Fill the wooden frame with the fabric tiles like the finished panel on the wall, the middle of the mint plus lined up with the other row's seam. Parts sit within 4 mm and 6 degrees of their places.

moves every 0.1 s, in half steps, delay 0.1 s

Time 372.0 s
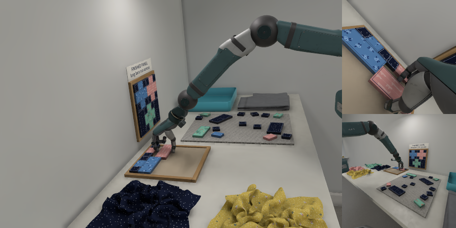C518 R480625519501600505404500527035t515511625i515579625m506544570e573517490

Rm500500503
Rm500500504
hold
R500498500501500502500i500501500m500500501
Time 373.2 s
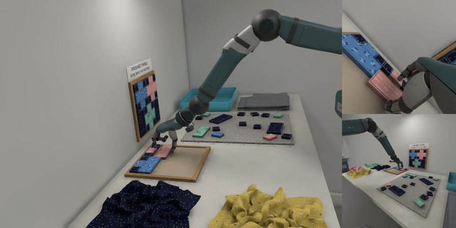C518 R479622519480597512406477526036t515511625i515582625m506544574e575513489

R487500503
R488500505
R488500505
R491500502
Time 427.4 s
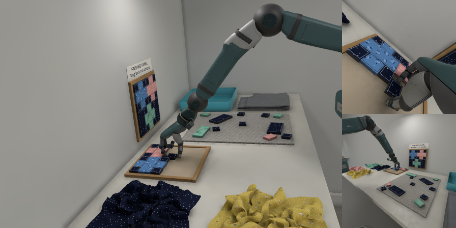C518 R488625507499600496406500534027t515518625i515576626m506543573e575509485

hold
Rm500500501
R500498500501500502500
R502496499502500509500i500499500
R503494497505500514500
R505494496506500522500
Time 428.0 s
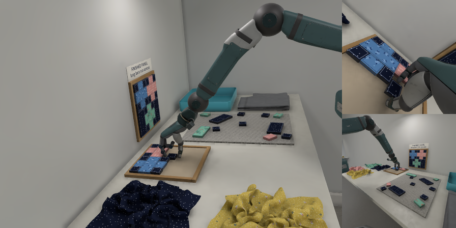C518 R488624507495600497406496534027t515518625i515576626m506543574e576508485

R506492498508500527500
R506492498509500529500
R504492499508500525500
R497496500505500514500
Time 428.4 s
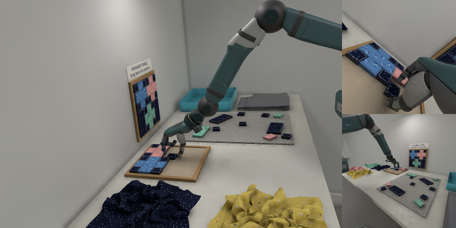C518 R488623507476597503409477533026t515518625i515576626m506543574e577506485

R489500502
R484500506
R486500505
R486500505
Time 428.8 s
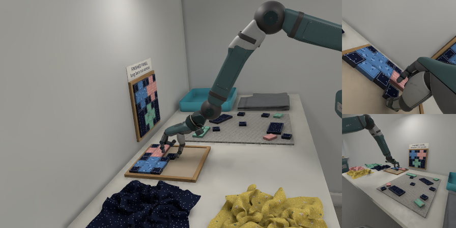C518 R486622507472596504410473533026t515518625i515576626m506543574e576508485

R487500503
R488500505
R490500504
R494500502
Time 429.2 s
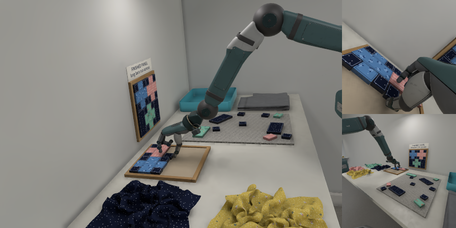C518 R483622508473596504410473533026t515518625i515576626m506543574e575509485

hold
hold
hold
hold
R500494500
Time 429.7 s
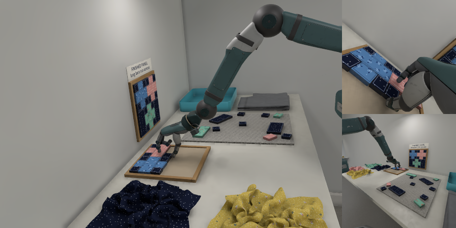C518 R483622508472596504410473533026t515518625i515576626m506543574e575509485

R502486499
R504476499
R504470499
R504476499
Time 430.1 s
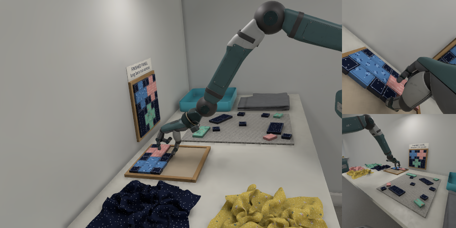C518 R483618508472596504410473533026t515518625i515576626m506543574e577506485

R502482499
hold
hold
hold
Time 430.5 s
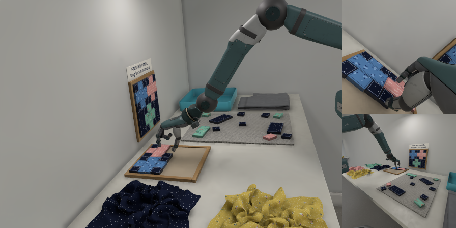C518 R483616508472596504410473533026t515518625i515576626m506543574e578504485

R500496500
R500486500e500486500
R500472500e500472500
R500458500e500460500
R500450500e503452500
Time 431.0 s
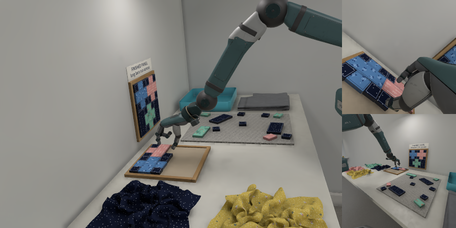C518 R483612508472596504410473533026t515518625i515576626m506543574e578499484

R500446500e504448499
R502452499e502452499
R503458500e500456500
R500460500e498458501
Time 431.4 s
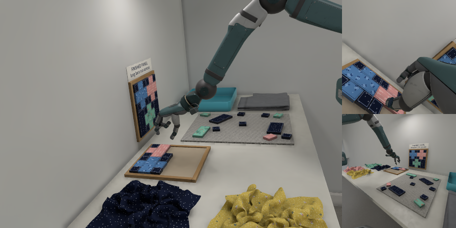C518 R484601508472596504410473533026t515518625i515576626m506543574e578489484

R500456500e500456500
R500456500e500456500
R500458500e500458500
R500458500e500458500
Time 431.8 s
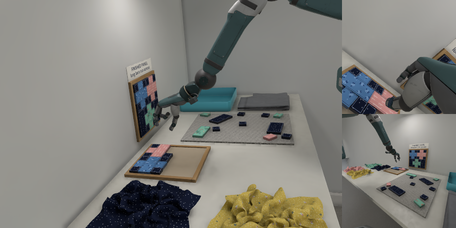C518 R484592508472596504410473533026t515518625i515576626m506543574e578480484

R500458500e500458500
R500460500e498460501
R500470500e496468501
R500486500e496482501
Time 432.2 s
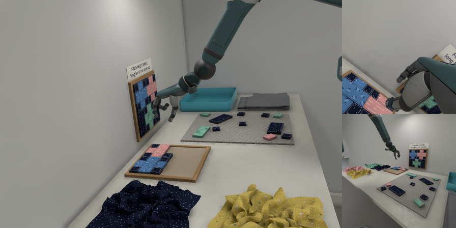C518 R484584508472596504410473533026t515518625i515576626m506543574e578472484

hold
hold
hold
hold
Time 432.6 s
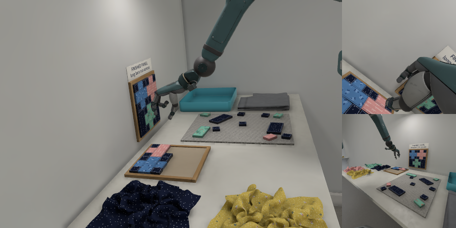C518 R484583508472596504410473533026t515518625i515576626m506543574e578471485

R511502504t500499500
R527508506499502498500
R549514510497506497500
R570522516496508495500
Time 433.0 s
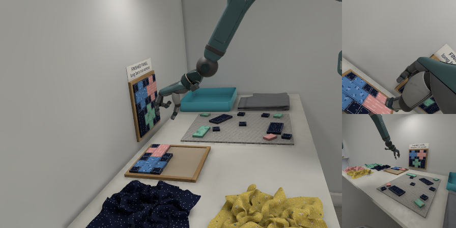C518 R489585509474596504410474535027t515517625i515576626m506543574e579470485

R588528521496510495500
R601532523495512494500
R608536525495514494500
R608536525495514494500
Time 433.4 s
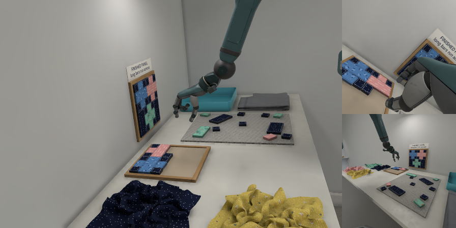C518 R509591513477597502412478543027t515517625i515576626m506543574e582467490

R608536525496514493500
R609536527493516492500
R609538527493518492500
R609538527493518492500
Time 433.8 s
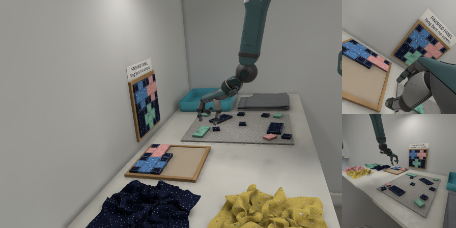C518 R531599518481598501417484554027t515517625i515576626m506543574e585466496

R609540527495520494500
R607540528495522494500
R606542527493522495500
R606542527493524495500
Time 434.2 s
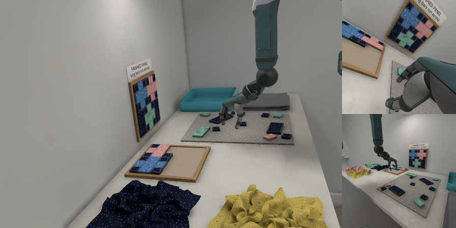C518 R553607523485599499426489566027t515517625i515576626m506543574e588470505

R609542527493526495500
R609540527493528495500
R609534527493528495500
R603528526493528495500
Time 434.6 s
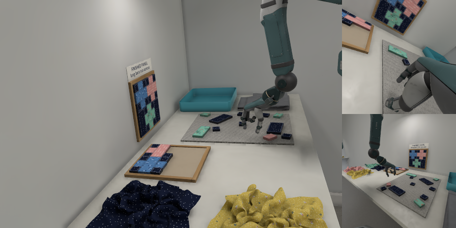C518 R575615528487599496440495580027t515517625i515576626m506543574e594477518

R589520523495526497500
R574512517495522497500
R554508513496516498500
R536504511499512498500
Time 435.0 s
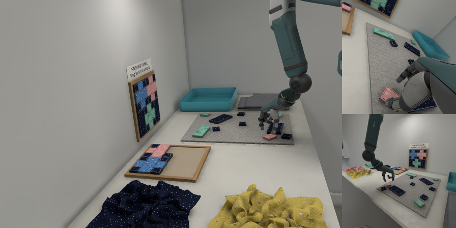C518 R591618531488599495453499588027t515517625i515576626m506543574e601481526

R518502505
R505500503500502500500
hold
hold
hold
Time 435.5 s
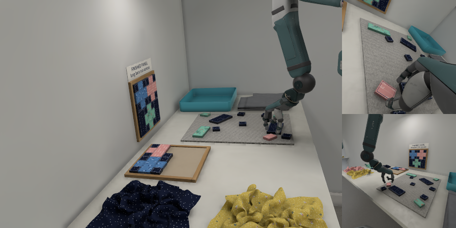C518 R593619532488599495456500590027t515517625i515576626m506543574e603481528

hold
R495504497500498500500
R489510494499496498500
R486522493499494498500
R490528495
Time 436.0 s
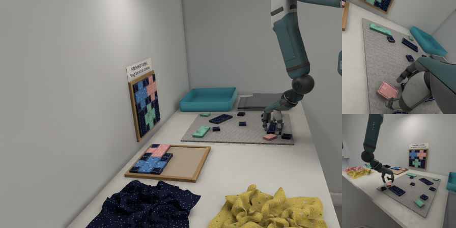C518 R591621531489599494453500589027t515517625i515576626m506543574e601483527

R495524497
R499516498
hold
R500502500
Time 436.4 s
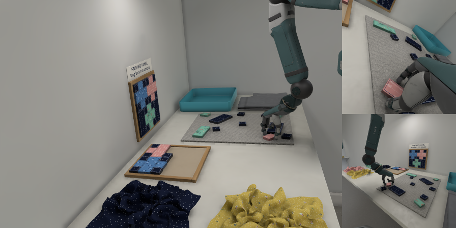C518 R591625531489599494453500588027t515517625i515576626m506543574e600487528

hold
Rt500506500i500494500
hold
Rt500506500i500494500
Rt500506500i500494500
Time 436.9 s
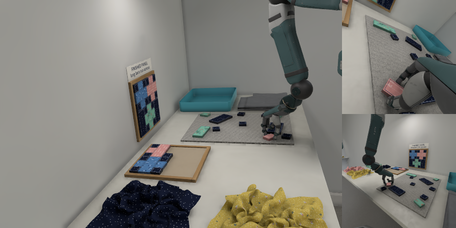C518 R591625531489599494453500588019t515523625i515570626m506543574e600487528

Rt500502500i500494500
Rt500502499i500497499m500500499
R500496500
R500486500i500499499m500500498
R493474498500498500500
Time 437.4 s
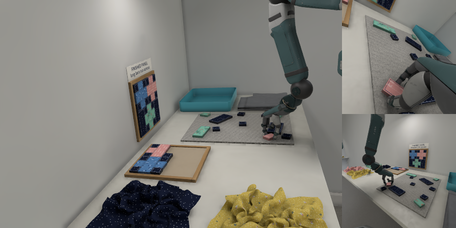C518 R591623531489599494453500588019t515523624i515569625m507543573e600486527

R482462497502494499500
R458462494502486499500
R428472491503478497500
R406484487502472496500
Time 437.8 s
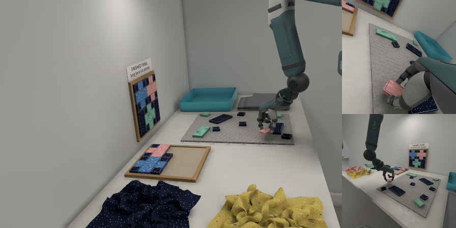C518 R582617530490599494445500583018t515523624i515570625m507543572e597478521

R395494486502470496500
R389498486503470497500
R390500485503472497500
R390498485503474497500
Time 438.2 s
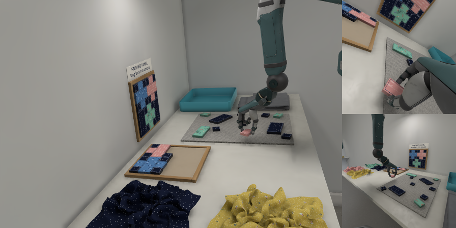C518 R561616527495600494429500570018t515523624i515570625m507543572e589476511

R390498485503474497500
R389500483504476499500
R389500483504476499500
R390500485504478499500
